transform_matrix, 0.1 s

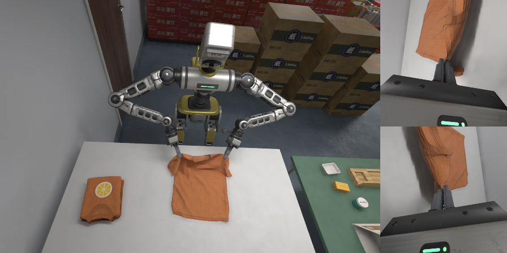R 377 -134 916, 65 37 -67, 72 0 70, 4. L 376 135 915, 64 -38 -67, -72 0 -69, 3. Base. Camera 935 -180 1892, -62 9 -78, 2 99 10
right matrix: -0.258 0.719 0.646 0.377 0.927 -0.004 0.374 -0.134 0.271 0.695 -0.666 0.916; gripper: 0.004
left matrix: -0.264 -0.721 0.641 0.376 -0.926 0.004 -0.377 0.135 0.270 -0.693 -0.669 0.915; gripper: 0.003
base: 0.000 0.000 0.000

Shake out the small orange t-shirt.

right matrix: -0.251 0.736 0.629 0.353 0.926 -0.007 0.377 -0.133 0.282 0.677 -0.679 0.892; gripper: 0.005
left matrix: -0.259 -0.734 0.628 0.352 -0.925 0.002 -0.379 0.135 0.277 -0.679 -0.680 0.891; gripper: 0.005
